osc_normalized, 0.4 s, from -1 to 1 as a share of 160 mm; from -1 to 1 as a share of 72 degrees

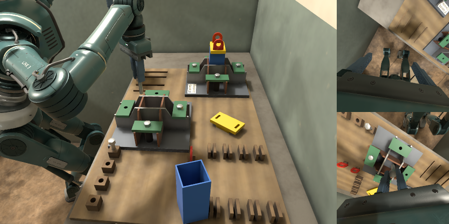R 364 -329 207, -1 0 -100, -24 97 0, 18. L 375 76 326, 0 0 -100, -11 -99 0, 110. Base. Camera 227 -968 549, 27 75 -60, 93 -37 -5

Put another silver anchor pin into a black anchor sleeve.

[0.372, 0.352, -0.017, 0.000, -0.002, 0.215, 1.00, 0.000, 0.000, 0.000, 0.000, 0.000, 0.000, -1.00, 0.000, 0.000, 0.000]
